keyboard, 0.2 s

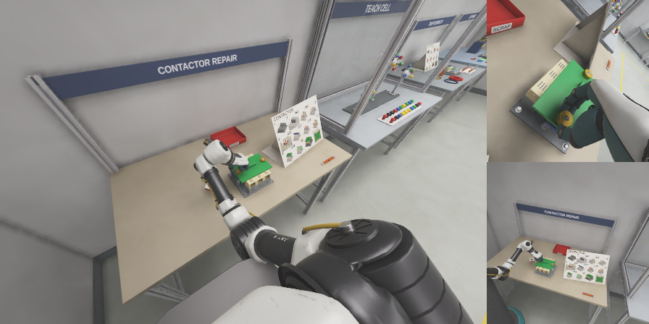R -28 594 514, 0 100 -1, 75 1 66, 23, tips 16 28 124, 24 65 126, 6 67 125, -10 41 66, -21 39 59. Base. Head -32 46. Camera 709, 0 72 69, 100 0 0

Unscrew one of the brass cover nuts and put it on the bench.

> d1 q23 x17 thumb 1 10 -3 index -1 -5 -2 middle -1 -5 -2 ring 0 0 -2 little 0 0 -1
